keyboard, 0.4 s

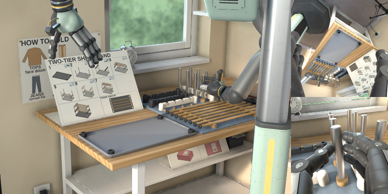R 298 562 2110, -42 0 91, 91 0 42, 13, tips 0 -18 145, 23 13 147, 0 13 147, -23 13 147. L -209 262 1273, 12 96 24, -90 0 43, 126, tips 0 76 145, 23 -74 147, 0 -74 147, -23 -74 147. Base. Camera 666, 0 29 96, 100 -1 0

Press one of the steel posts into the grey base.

R> a7 r43 s6 q2 x13 thumb 0 28 -16 index 0 -12 -6 middle 0 -12 -6 ring 0 -15 -6
